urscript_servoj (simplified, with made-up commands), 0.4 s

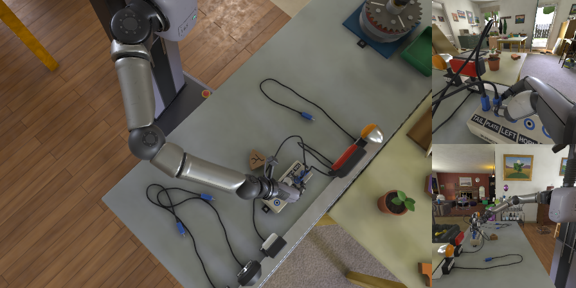R joints 79 51 78 71 -37 -17 3, 648 -164 930, 12 76 -64, 99 -16 0, 4, tips 13 27 104, 13 48 105, 6 38 53, -8 36 47. Torso joints 812. Base. Camera 525 -453 1937, -14 23 -96, 82 57 1
servoj([1.3815, 0.8830, 1.3616, 1.2317, -0.6394, -0.2926, 0.0481])
rq_move(244)
set_thumb([0.013, 0.027, 0.104])
set_index([0.013, 0.048, 0.105])
set_middle([0.006, 0.038, 0.053])
set_ring([-0.008, 0.036, 0.047])
set_torso([0.812])
set_base([0.000, 0.000, 0.0000])

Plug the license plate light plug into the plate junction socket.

servoj([1.3608, 0.8800, 1.3788, 1.2227, -0.6332, -0.2921, 0.0276])
rq_move(255)
set_thumb([0.015, 0.040, 0.100])
set_index([0.016, 0.035, 0.100])
set_middle([0.006, 0.037, 0.053])
